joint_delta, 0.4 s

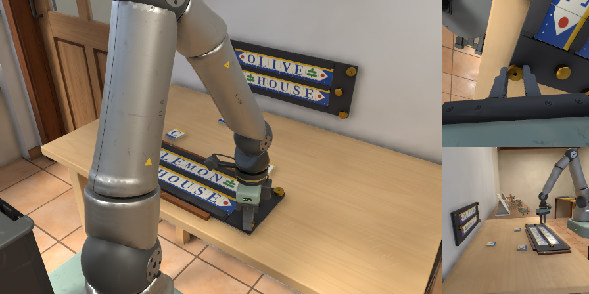R joints -18 16 -23 137 13 28 49, 374 -18 894, 0 0 -100, 90 43 0, 23. Torso joints 510. Base. Camera -206 -361 1512, 69 50 -53, 59 -81 0

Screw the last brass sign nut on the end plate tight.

R393520380499583510943477 B500500500
